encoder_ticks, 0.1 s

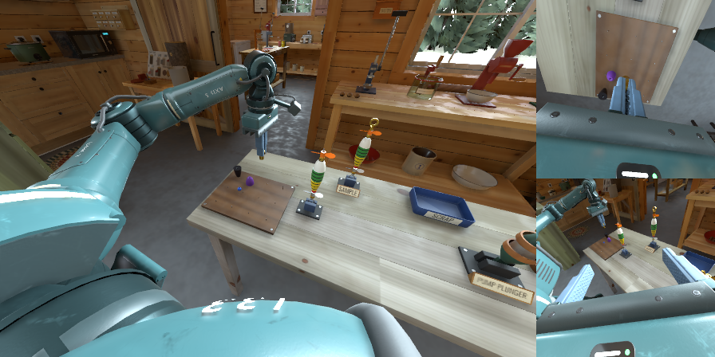R joints 1 54 61 130 -54 89 -15, 288 -308 364, 54 79 -28, 83 -56 3, 110. L joints 88 49 -72 93 -91 107 -46, 490 266 188, -1 0 -100, -100 -1 1, 4. Torso joints 350. Base. Head 28 41. Camera 104 40 474, 66 35 -66, 47 -88 0
2061,2659,2743,3527,1430,3056,1880,110,3047,2602,1230,3102,1017,3264,1527,4,350,0,0,2048,2366,2518

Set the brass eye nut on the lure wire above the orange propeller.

2059,2662,2744,3526,1432,3054,1880,110,3169,2541,1130,3067,1098,3242,1669,0,349,0,0,2048,2365,2518
